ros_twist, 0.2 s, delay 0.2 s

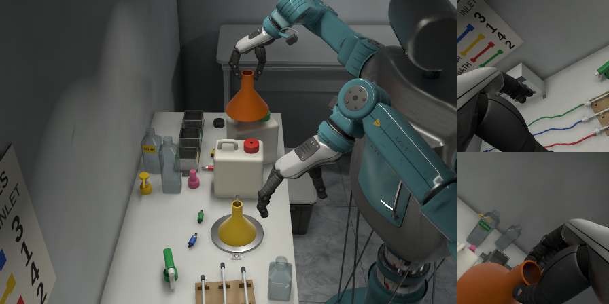R 348 -390 1131, 4 -2 -100, 92 -38 5, 28, tips 15 25 124, 21 68 126, 4 67 125. L 461 171 1176, 0 0 -100, -100 0 0, 96, tips 15 12 123, 21 -106 124, 4 -106 125. Base. Camera 776 783 1790, -24 -77 -60, -95 31 -1

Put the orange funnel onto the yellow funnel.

right_twist: {linear: {x: 0.100, y: 0.216, z: -0.001}, angular: {x: -0.01, y: 0.05, z: 0.26}}
right_gripper: {position: 0.013}
right_thumb: {thumb_x: 0.000, thumb_y: 0.000, thumb_z: 0.000}
right_index: {index_x: 0.000, index_y: 0.000, index_z: 0.000}
right_middle: {middle_x: 0.000, middle_y: 0.000, middle_z: 0.000}
left_twist: {linear: {x: 0.000, y: 0.000, z: 0.000}, angular: {x: 0.00, y: 0.00, z: 0.00}}
left_gripper: {position: 0.096}
left_thumb: {thumb_x: 0.000, thumb_y: 0.000, thumb_z: 0.000}
left_index: {index_x: 0.000, index_y: 0.000, index_z: 0.000}
left_middle: {middle_x: 0.000, middle_y: 0.000, middle_z: 0.000}
cmd_vel: {linear: {x: 0.000, y: 0.000}, angular: {z: 0.00}}
